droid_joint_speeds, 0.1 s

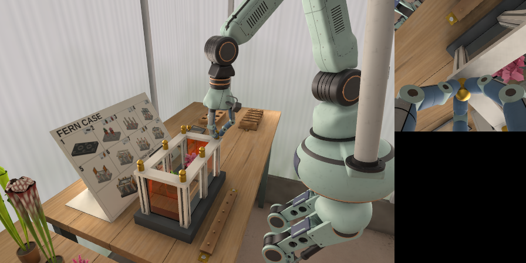R joints -39 9 118 -10 45 26, 307 247 194, 3 -2 -100, 94 35 2, 8, tips 0 -8 145, 12 8 145, -11 7 146. Torso joints 250. Base. Camera 99 879 504, 37 -83 -42, -92 -40 -2

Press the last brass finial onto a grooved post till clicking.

[0.01, 0.11, 0.01, -0.02, -0.12, 0.02, 0.66, 0.000, 0.000, 0.000, 0.000, 0.000, 0.000, 0.000, 0.000, 0.000, -0.001, 0.000, 0.000, 0.00]
